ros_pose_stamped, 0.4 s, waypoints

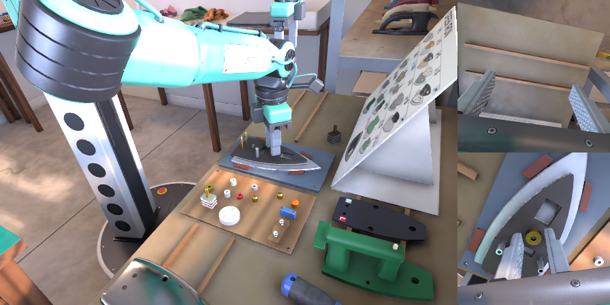R 490 -212 845, 0 0 -100, 35 -94 0, 26. L 515 44 987, -1 0 -100, 33 94 0, 91. Base. Camera 528 -794 1254, -20 79 -58, 98 17 -11
right_pose: {position: {x: 0.4897, y: -0.2124, z: 0.8450}, orientation: {x: -0.984, y: -0.178, z: 0.001, w: 0.000}}
right_gripper: {position: 0.0261}
left_pose: {position: {x: 0.5154, y: 0.0436, z: 0.9871}, orientation: {x: -0.166, y: -0.986, z: -0.001, w: 0.005}}
left_gripper: {position: 0.0912}
base: {forward: 0.0000, left: 0.0000, turn_left: 0.000}

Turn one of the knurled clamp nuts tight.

right_pose: {position: {x: 0.4897, y: -0.2124, z: 0.8450}, orientation: {x: -0.983, y: 0.185, z: 0.002, w: 0.001}}
right_gripper: {position: 0.0131}
left_pose: {position: {x: 0.5156, y: 0.0432, z: 0.9865}, orientation: {x: -0.166, y: -0.986, z: -0.001, w: 0.005}}
base: {forward: 0.0003, left: -0.0002, turn_left: 0.000}
